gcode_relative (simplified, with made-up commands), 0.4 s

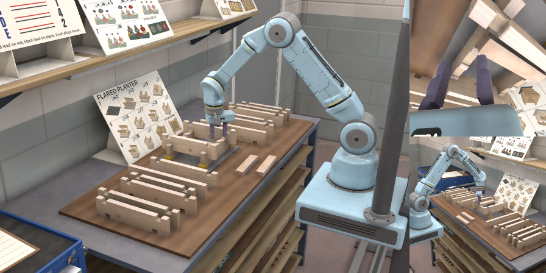R 573 21 126, 1 0 -100, 67 74 0, 38. Base. Camera -176 1446 795, 45 -81 -39, -88 -48 0

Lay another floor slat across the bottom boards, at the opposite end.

G91 G1 X-33.7 Y-10.1 Z-17.1 A0.3 B0.0 C-15.9 S37.8
